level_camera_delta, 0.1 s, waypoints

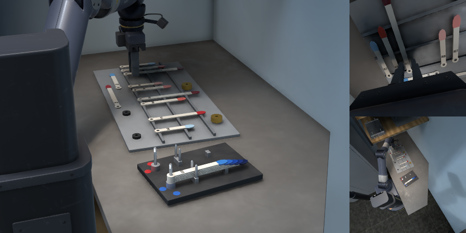R -122 594 1541, 0 100 -1, 28 -1 -96, 21. Base. Camera 1402, 0 43 90, 100 1 0

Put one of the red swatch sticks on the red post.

R500499500500500500479
